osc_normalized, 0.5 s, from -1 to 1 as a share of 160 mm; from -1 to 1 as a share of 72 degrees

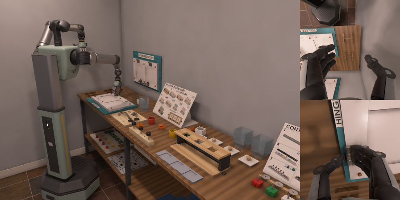R 626 -195 872, -7 5 -100, -84 54 8, 23, tips 0 -22 144, 23 18 146, 0 18 146, -23 18 146. L 578 192 1272, -1 0 -100, 63 77 -1, 76, tips 0 48 145, 23 -46 147, 0 -46 146, -23 -46 147. Base. Camera -1442 -1523 1619, 86 39 -32, 41 -91 0

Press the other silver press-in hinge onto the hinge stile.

[-0.012, -0.004, 0.129, 0.000, 0.000, 0.000, 0.58, 0.000, 0.016, 0.004, 0.000, 0.006, 0.001, 0.000, 0.000, 0.000, 0.000, 0.000, 0.000, 0.000, 0.000, 0.000, 0.000, 0.000, 0.000, -0.21, 0.000, 0.000, 0.000, 0.000, 0.000, 0.000, 0.000, 0.000, 0.000, 0.000, 0.000, 0.000, 0.000, 0.000, 0.000]
